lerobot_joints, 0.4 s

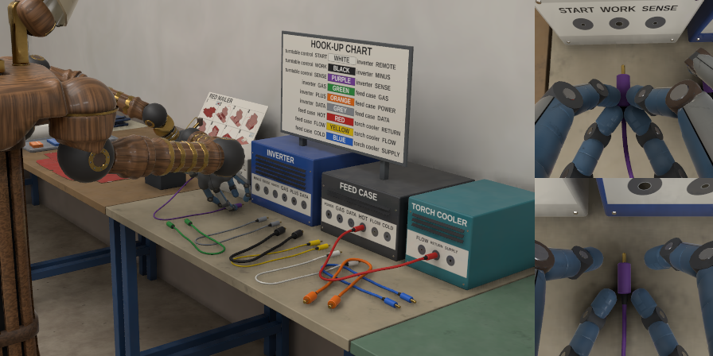R joints -5 80 -92 71 -134 78 37, 815 233 25, 57 0 -82, -58 -71 -40, 47, tips 0 -42 179, 42 0 179, 1 24 178, -24 -1 178. L joints 66 102 -106 115 -125 48 21, 778 372 102, 63 -1 -77, 54 -72 44, 9, tips 0 18 179, 18 -1 179, 4 -11 173, -10 4 173. Torso joints 205. Base. Camera -653 -1921 821, 58 77 -26, 80 -60 1
{"right_j1.pos": -5.2, "right_j2.pos": 79.9, "right_j3.pos": -91.7, "right_j4.pos": 71.0, "right_j5.pos": -133.8, "right_j6.pos": 78.3, "right_j7.pos": 36.8, "right_grip.pos": 24, "right_thumb_x.pos": 0.0, "right_thumb_y.pos": -42.3, "right_thumb_z.pos": 179.1, "right_index_x.pos": 42.0, "right_index_y.pos": -0.3, "right_index_z.pos": 179.0, "right_middle_x.pos": 0.8, "right_middle_y.pos": 24.2, "right_middle_z.pos": 178.3, "right_ring_x.pos": -24.4, "right_ring_y.pos": -0.8, "right_ring_z.pos": 178.2, "left_j1.pos": 65.8, "left_j2.pos": 101.6, "left_j3.pos": -106.3, "left_j4.pos": 115.0, "left_j5.pos": -124.5, "left_j6.pos": 47.9, "left_j7.pos": 21.3, "left_grip.pos": 4, "left_thumb_x.pos": 0.0, "left_thumb_y.pos": 17.6, "left_thumb_z.pos": 179.0, "left_index_x.pos": 17.8, "left_index_y.pos": -0.8, "left_index_z.pos": 178.8, "left_middle_x.pos": 4.2, "left_middle_y.pos": -10.8, "left_middle_z.pos": 173.0, "left_ring_x.pos": -10.1, "left_ring_y.pos": 4.0, "left_ring_z.pos": 172.9, "t1.pos": 204.8, "forward.pos": 0.0, "left.pos": 0.0, "turn_left.pos": 0.0}

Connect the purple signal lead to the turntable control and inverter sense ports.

{"right_j1.pos": -5.2, "right_j2.pos": 79.3, "right_j3.pos": -92.1, "right_j4.pos": 70.8, "right_j5.pos": -134.3, "right_j6.pos": 77.5, "right_j7.pos": 37.0, "right_grip.pos": 26, "right_thumb_x.pos": 0.0, "right_thumb_y.pos": -42.0, "right_thumb_z.pos": 178.3, "right_index_x.pos": 42.3, "right_index_y.pos": -0.3, "right_index_z.pos": 179.1, "right_middle_x.pos": -3.7, "right_middle_y.pos": 29.3, "right_middle_z.pos": 181.7, "right_ring_x.pos": -27.7, "right_ring_y.pos": 3.6, "right_ring_z.pos": 181.2, "left_j1.pos": 65.7, "left_j2.pos": 101.5, "left_j3.pos": -106.4, "left_j4.pos": 114.8, "left_j5.pos": -124.4, "left_j6.pos": 47.8, "left_j7.pos": 21.1, "left_grip.pos": 0, "left_thumb_x.pos": 0.0, "left_thumb_y.pos": 14.7, "left_thumb_z.pos": 177.6, "left_index_x.pos": 12.4, "left_index_y.pos": -0.8, "left_index_z.pos": 176.1, "left_middle_x.pos": -1.6, "left_middle_y.pos": -1.7, "left_middle_z.pos": 167.2, "left_ring_x.pos": 0.0, "left_ring_y.pos": -1.9, "left_ring_z.pos": 166.1, "t1.pos": 204.6, "forward.pos": 0.0, "left.pos": -0.1, "turn_left.pos": 0.0}
